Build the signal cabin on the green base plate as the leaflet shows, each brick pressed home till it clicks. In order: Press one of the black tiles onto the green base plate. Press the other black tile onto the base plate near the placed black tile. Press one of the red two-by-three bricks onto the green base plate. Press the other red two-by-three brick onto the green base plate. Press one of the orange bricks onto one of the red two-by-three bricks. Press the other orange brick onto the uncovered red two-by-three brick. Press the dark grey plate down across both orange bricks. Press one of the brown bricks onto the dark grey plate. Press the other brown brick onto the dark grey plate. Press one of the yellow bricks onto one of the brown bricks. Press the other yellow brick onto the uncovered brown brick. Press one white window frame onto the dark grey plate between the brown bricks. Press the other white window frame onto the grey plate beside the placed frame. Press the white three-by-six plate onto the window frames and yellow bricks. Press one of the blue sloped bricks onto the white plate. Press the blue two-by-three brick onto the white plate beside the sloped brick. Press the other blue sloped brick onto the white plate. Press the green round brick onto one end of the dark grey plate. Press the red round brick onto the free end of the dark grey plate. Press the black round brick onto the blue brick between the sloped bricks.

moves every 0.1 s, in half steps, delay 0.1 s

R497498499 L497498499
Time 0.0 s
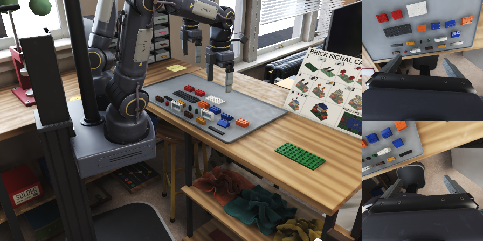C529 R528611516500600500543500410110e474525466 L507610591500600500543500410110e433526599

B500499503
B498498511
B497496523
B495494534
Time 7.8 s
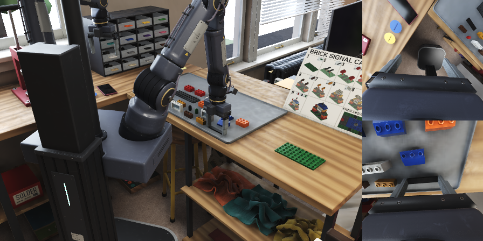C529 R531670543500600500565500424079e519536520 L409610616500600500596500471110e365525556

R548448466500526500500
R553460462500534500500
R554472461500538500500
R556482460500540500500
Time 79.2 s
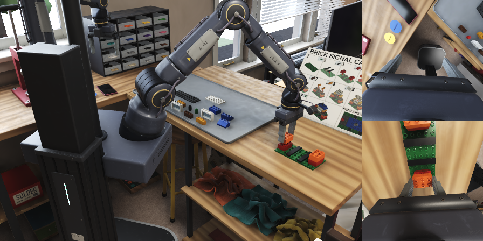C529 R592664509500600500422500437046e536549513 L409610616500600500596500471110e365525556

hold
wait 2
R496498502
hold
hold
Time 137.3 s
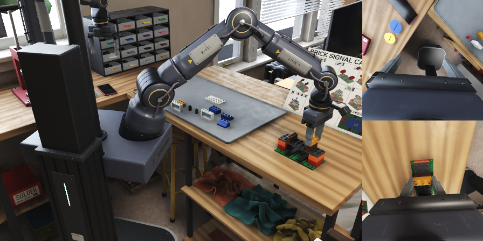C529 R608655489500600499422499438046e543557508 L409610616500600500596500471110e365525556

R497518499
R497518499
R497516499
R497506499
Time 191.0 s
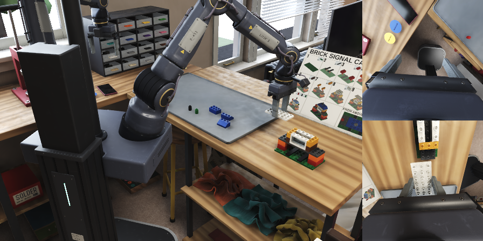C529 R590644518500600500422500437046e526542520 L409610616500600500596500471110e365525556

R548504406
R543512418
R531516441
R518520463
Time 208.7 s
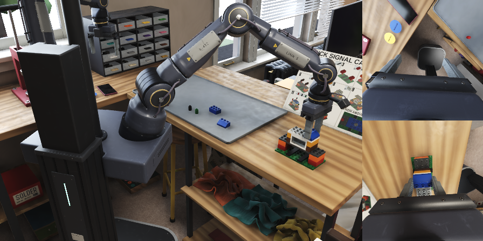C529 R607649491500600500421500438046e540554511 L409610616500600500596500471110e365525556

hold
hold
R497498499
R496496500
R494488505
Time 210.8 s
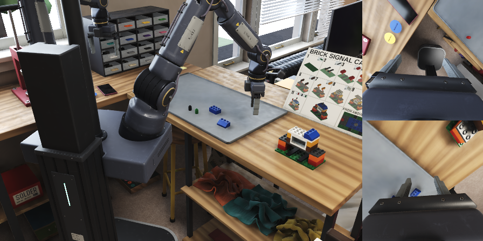C529 R566650544500600500496500400060e517535520 L409610616500600500596500471110e365525556

R441518571500460500500e486504531
R442518572501460502500
R442518572501460502500
R442518572502460499500
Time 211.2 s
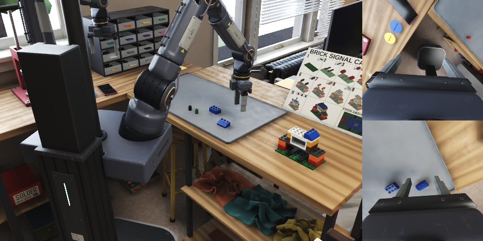C529 R553654561500600500528500404060e513536528 L409610616500600500596500471110e365526556

R442522572502460499500
R440524573500462500500
R439526576500464500500
R442528570500474500500
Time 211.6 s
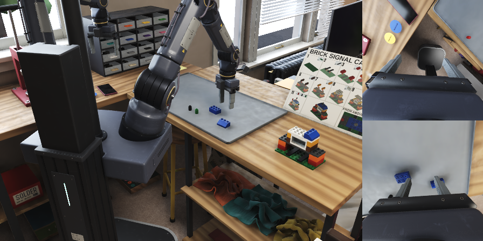C529 R542659574500600500551499414060e512538535 L409610616500600500596500471110e365526556

R450528562502484499500
R465524543
R481518525
R493510508
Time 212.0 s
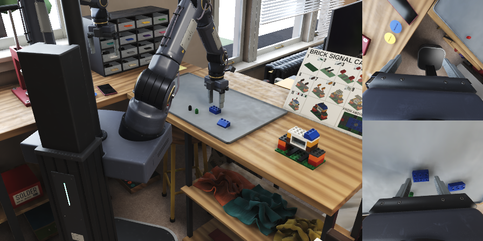C529 R533665586501600500559500420060e508543546 L408610616500600500596500471110e365526556

R496504502
hold
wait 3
R501498497
hold
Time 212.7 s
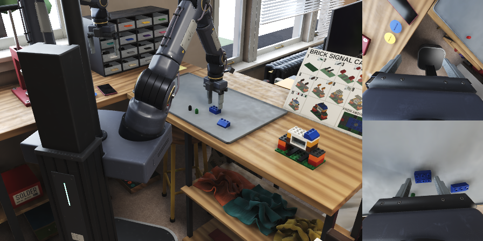C529 R533665587501600500559500419060e508544546 L408610616500600500596500471110e365526556

R501500497
hold
hold
hold
R499510498
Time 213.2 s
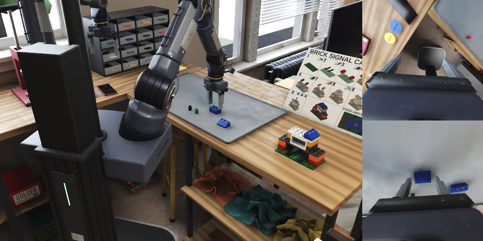C529 R533666587501600500559500419060e508544546 L408610616500600500596500471110e365526556

R499522498
R501528497
R501526497
R499516498
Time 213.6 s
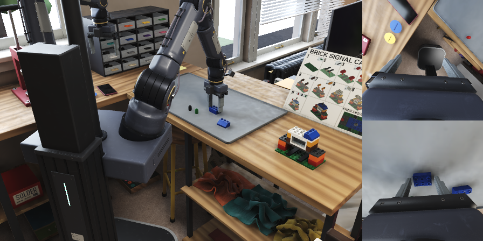C529 R533670586501600500559500419060e509546548 L408610616500600500596500471110e365526556

hold
hold
hold
R500498500500500500460
R500498500500500500460
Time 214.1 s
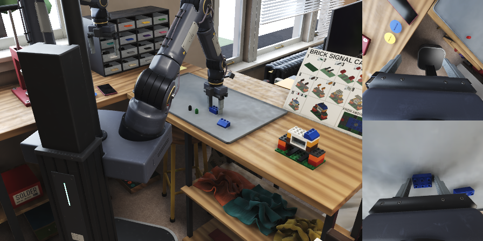C529 R533672587501600500559500419060e510547549 L408610616500600500596500471110e365526556

R499498498500500500460
R499498498500500500460
R499498498500500500460
R499498498500500500490
R500492496500500500490
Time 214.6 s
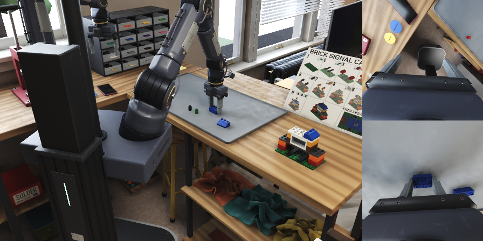C529 R533672587500600500559500419046e510548549 L408610616500600500596500471110e365526556

R505482491500500500490
R516468477500504500500
R532454456500510500500
R545450441500520500500
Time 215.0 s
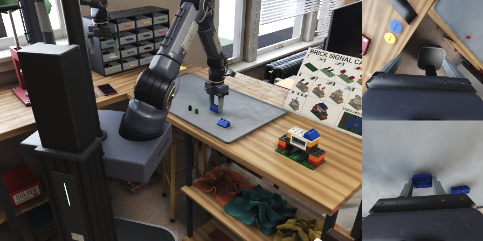C529 R536667584500600500558500418046e511543544 L408610616500600500596500471110e365526556

R550456434500532500500
R551464431500538500500
R552468428500540500500
R550470429500540500500
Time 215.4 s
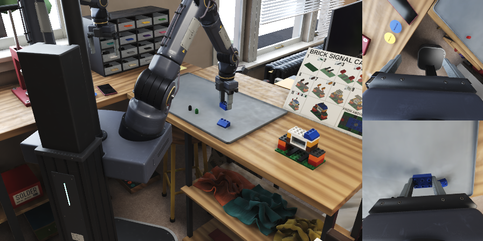C529 R546658570500600500538500407046e512538533 L409610616500600500596500471110e365526556

R551472431500540500500
R553472430500540500500
R551476431500540500500
R551476431500540500500
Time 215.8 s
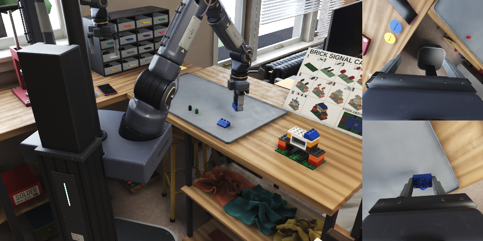C529 R556654557500600500514500401046e514536527 L409610616500600500596500471110e365526556

R553478430500540500500
R554478428500540500500
R552478428500540500500
R552480428500540500500
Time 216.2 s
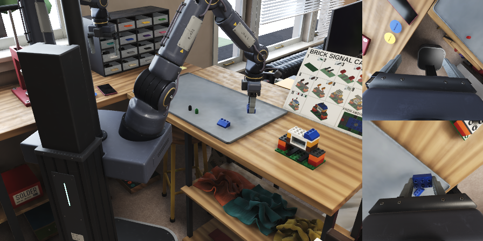C529 R567649543500600501485501401046e516535521 L409610616500600500596500471110e365526556

R553480430499540498500
R552482428499540498500
R552482428500540500500
R552484428500538500500
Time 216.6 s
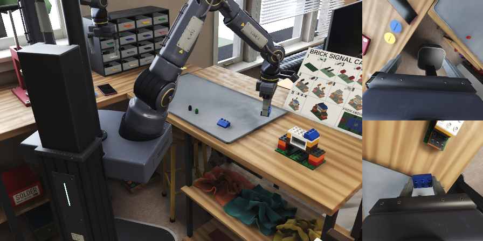C529 R578645528500600500457500410046e519536518 L409610616500600500596500471110e365526556

R553484430500538500500
R554486428500540500500
R555488425500540500500
R556492422499532498500
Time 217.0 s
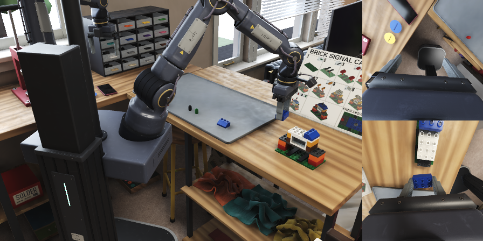C529 R591642512500600500430500428046e527541516 L409610616500600500596500471110e365526556

R552496428499520498500
R539500443
R527506463500502500500
R513506481
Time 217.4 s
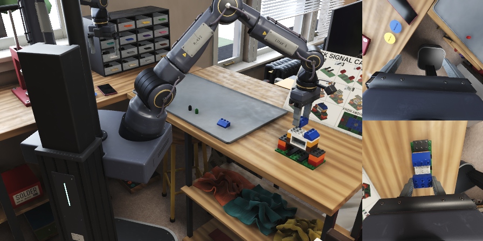C529 R600642499500600500422500438046e532546514 L409610616500600500596500471110e365526556

hold
hold
hold
hold
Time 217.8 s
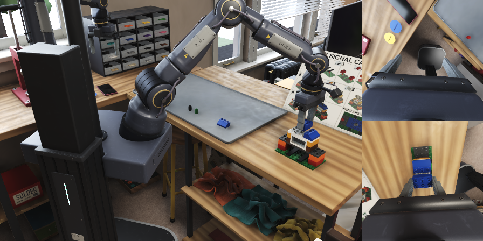C529 R602643497500600500422500438046e534548514 L409610616500600500596500471110e365526556

hold
R496498500
hold
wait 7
R497504499500502500500
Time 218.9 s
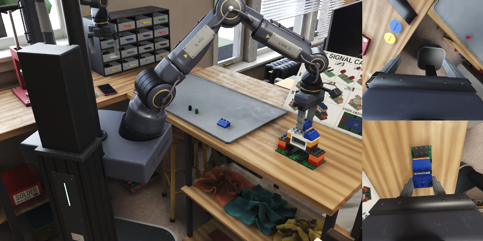C529 R602643497500600500422500438046e534547514 L409610616500600500596500471110e365526556

R499512498497502499500
R499514498
R500512496
R498508496
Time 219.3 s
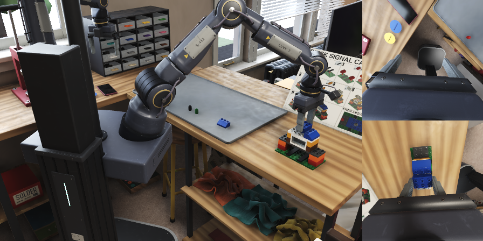C529 R602645497500600499421499438046e535548515 L409610616500600500596500471110e365526556

R499508498
R497504499
R497504499
hold
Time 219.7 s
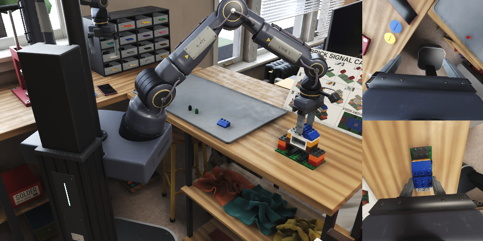C529 R602647497500600499421499438046e536549515 L409610616500600500596500471110e365526556

R497502499
R499502498
R499504498
R497510499
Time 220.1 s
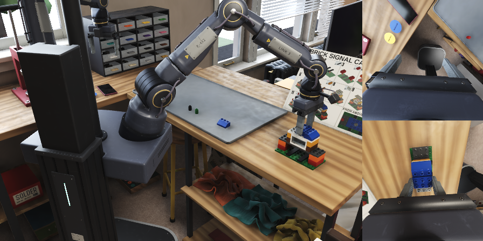C529 R602648497500600499421499438046e536550515 L409610616500600500596500471110e365526556

R497520499
R497528499
R497532499
R497532499
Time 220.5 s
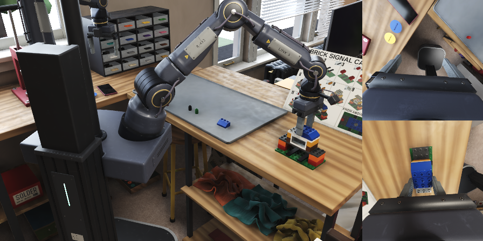C529 R602649497501600499421500438046e537551515 L408610616500600500596500471110e365525556

R497530499
R497516499
R497502499
R497498499
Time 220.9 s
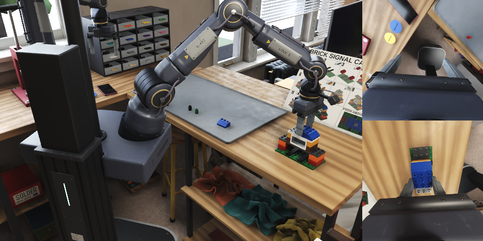C529 R602649497501600499421500438046e537550515 L408610616500600500596500471110e365526556

hold
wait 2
R496498497500500500514
hold
hold
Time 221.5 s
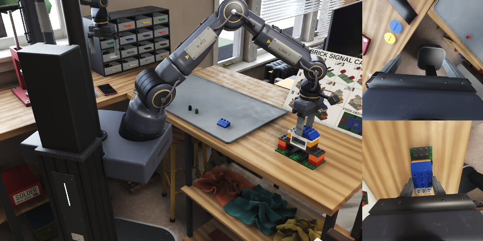C529 R602649497501600499421500438046e536550515 L409610616500600500596500471110e365526556

R497498499
hold
hold
R497496499
R491492504
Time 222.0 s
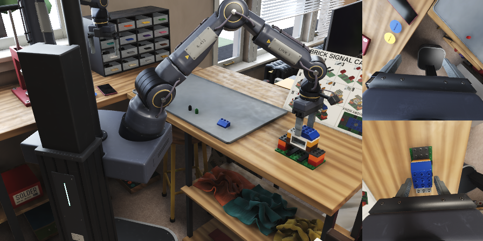C529 R602649497500600499421500438060e536550515 L409610616500600500596500471110e365526556

R482486513
R464484531500492500500
R450488544500480500500
R447492547500470500500
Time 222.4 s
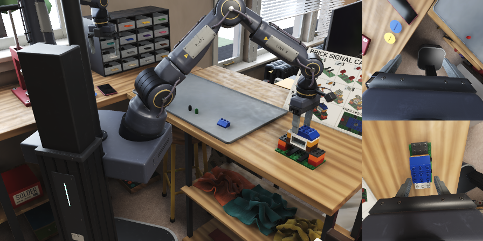C529 R598647500500600499422500437060e533547515 L409610616500600500596500471110e365526556

R451496541500466500500
R453500540500462500500
R455502539501462502500
R455502539501462502500
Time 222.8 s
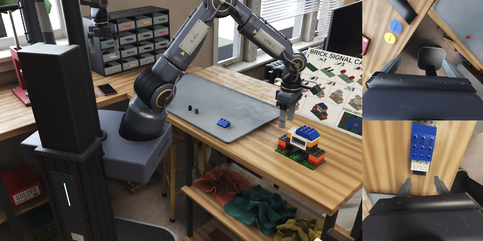C529 R588646509501600499440500420060e526540515 L409610616500600500596500471110e365526556

R453502540500462500500
R454504538500462500500
R455504539500462500500
R455506539500462500500
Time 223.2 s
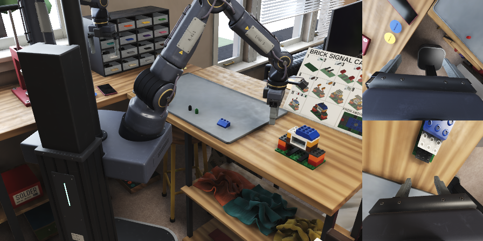C529 R579647518501600499463499407060e521536514 L409610616500600500596500471110e365526556

R455506539502462499500
R455506539503462501500
R454506538501462502500
R454508538500462500500
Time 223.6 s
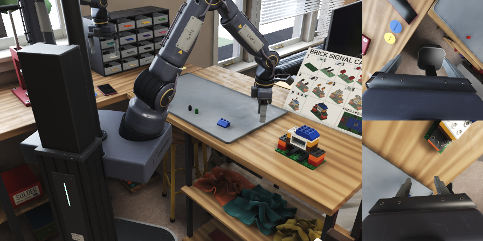C529 R570649526501600500490500400060e517533513 L409610616500600500596500471110e365526556

R455510539500462500500
R456510539500462500500
R456512539500462500500
R456512537500462500500
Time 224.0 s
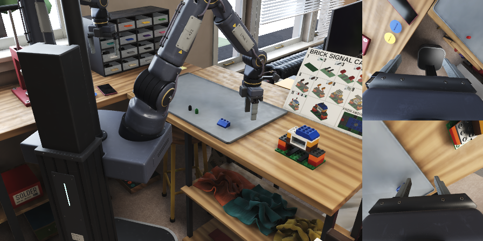C529 R560651536501600500522500402060e514532514 L409610616500600500596500471110e365526556

R456512537500464500500
R455514539500462500500
R456518537501462502500
R456520537501462502500
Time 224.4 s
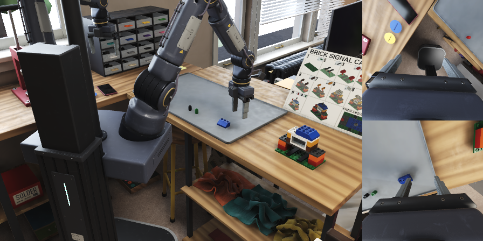C529 R551655544501600500548500412060e514532517 L409610616500600500596500471110e365526556

R456524539500464500500
R456530539500474500500
R456538537500482500500
R469536524
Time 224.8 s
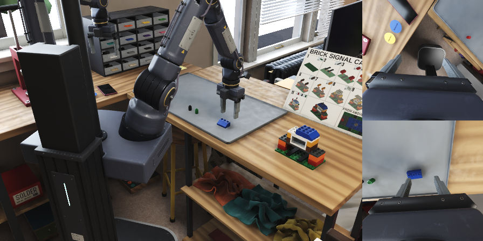C529 R543659552500600500565500424060e514534522 L409610616500600500596500471110e365526556

R485526511
R496512502
hold
R499498498
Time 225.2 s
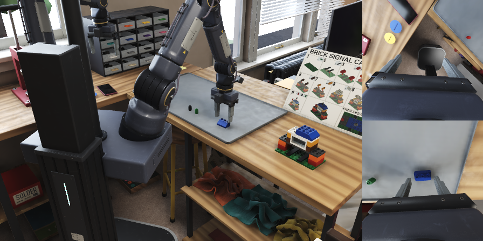C529 R539665555500600500568500426060e515537528 L409610616500600500596500471110e365526556

hold
R499500498
R499510498
R499522498
R499528498
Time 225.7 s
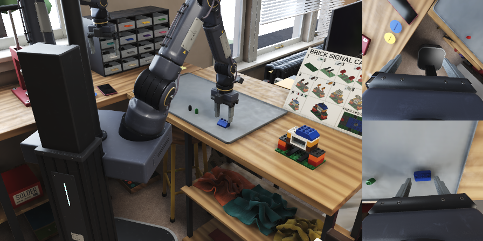C529 R539667555500600500568500426060e516538530 L408610616500600500596500471110e365526556

R499526498
R499516498
hold
hold
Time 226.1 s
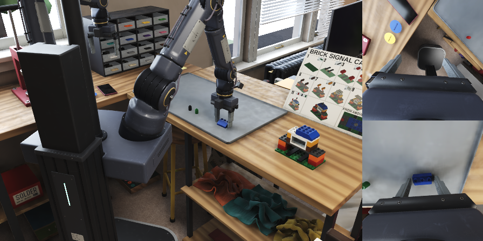C529 R539672555500600500568500426060e518541532 L409610616500600500596500471110e365526556

hold
R497498499500500500460
R497498499500500500460
R499498498500500500460
hold
R499498498500500500460
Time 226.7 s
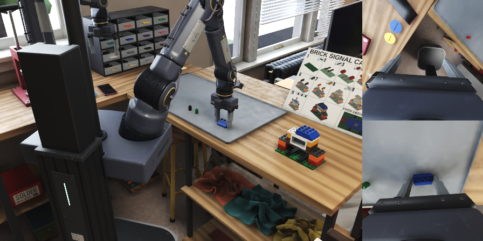C529 R539672555500600500568500426047e518541532 L409610616500600500596500471110e365526556

R497498499500500500490
R501494497500500500490
R507484492502500499490
R518474482502504499500
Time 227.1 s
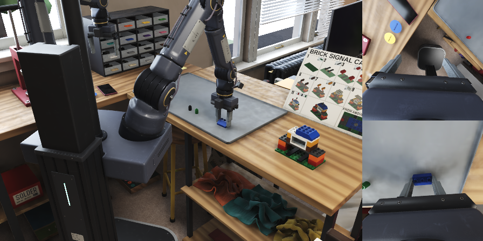C529 R540670554500600500568500426046e518540531 L409610616500600500596500471110e365526556

R532464469500514500500
R542462462500524500500
R541466460500532500500
R538474464500536500500
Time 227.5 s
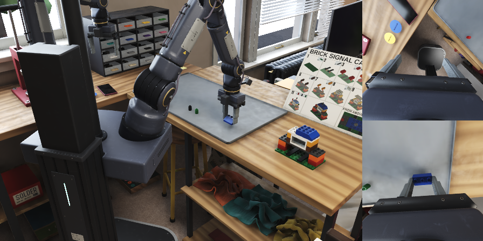C529 R547663548500600500556500417046e517536523 L409610616500600500596500471110e365526556

R535476467500538500500
R535476466500538500500
R536476465500538500500
R536476465500538500500
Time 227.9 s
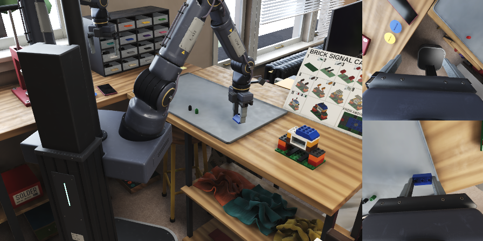C529 R554659542500600500534500406046e517535519 L409610616500600500596500471110e365526556

R536476465500538500500
R538478464500538500500e498498496
R538478464500538500500
R537478467499538498500
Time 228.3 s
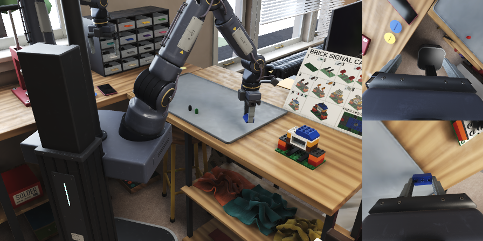C529 R563654534500600500504500400046e517534517 L409610616500600500596500471110e365526556

R536478465499538498500
R536480465500538500500
R536480465500538500500
R537480462500538500500
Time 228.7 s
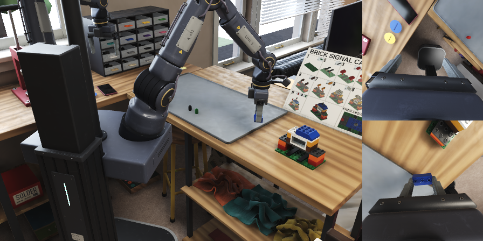C529 R570651528500600500480500402046e517534516 L409610616500600500596500471110e365526556

R536480465500538500500
R536482465500538500500
R538482464500538500500
R538482464500538500500
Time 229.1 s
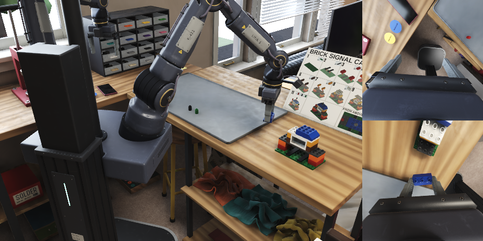C529 R578647520500600500454500411046e519535516 L409610616500600500596500471110e365526556

R538482464499538498500
R537482462499538498500
R539484461500538500500
R545486459500532500500
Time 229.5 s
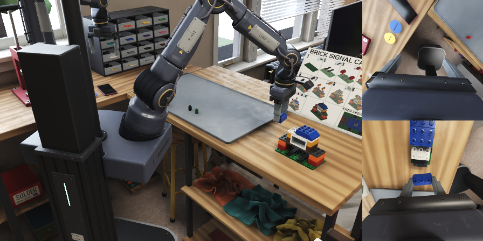C529 R586643513500600500431500427046e522538516 L409610616500600500596500471110e365526556

R548488457502522499500
R543494460502514499500
R526502472
R513506485
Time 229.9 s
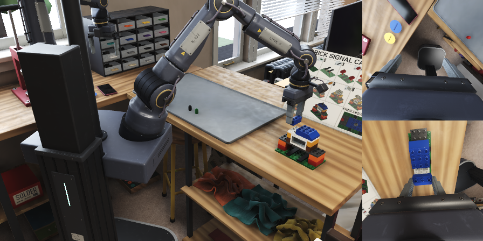C529 R596642505500600501421500439046e528543516 L409610616500600500596500471110e365526556

hold
hold
hold
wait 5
R499504498498500501500
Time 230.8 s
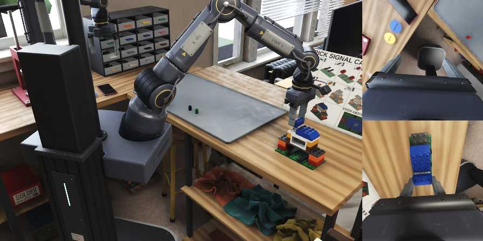C529 R597643504500600500421500438046e530544516 L409610616500600500596500471110e365526556

R499512498
R498516496
R498512496
R499508498
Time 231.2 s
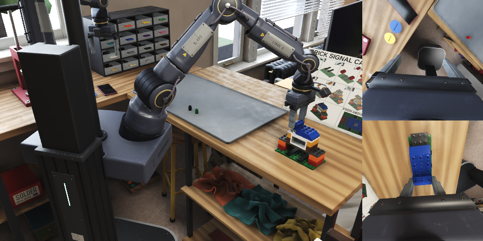C529 R597646503500600500421499438046e532546517 L409610616500600500596500471110e365526556

R499506498
R499504498
R497504499
hold
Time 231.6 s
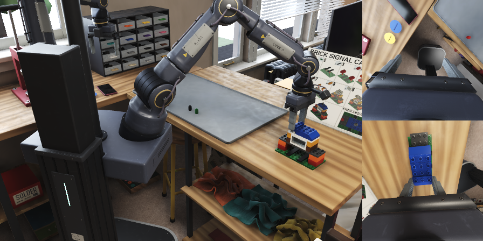C529 R597647503500600500421499438046e532546517 L409610616500600500596500471110e365526556

R497502499
R499502498
R497504499
R497510499
